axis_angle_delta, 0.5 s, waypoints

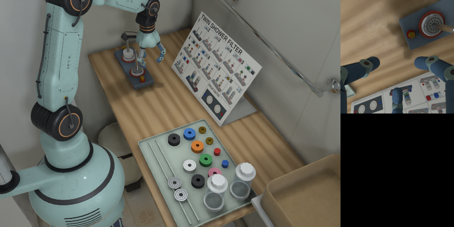R 265 -380 1033, 1 0 -100, 68 -73 0, 60, tips 0 -38 146, 33 19 146, -33 19 147. Base. Camera -811 -107 1950, 63 -22 -75, -32 -95 1

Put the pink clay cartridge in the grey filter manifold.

position: -18.4 -3.9 -6.0; rotation: -0.01 0.02 -1.00 26.0; gripper: 6.0; thumb: 0.0 0.0 0.0; index: 0.0 0.0 0.0; middle: 0.0 0.0 0.0
base: 0.0 0.0 0.0
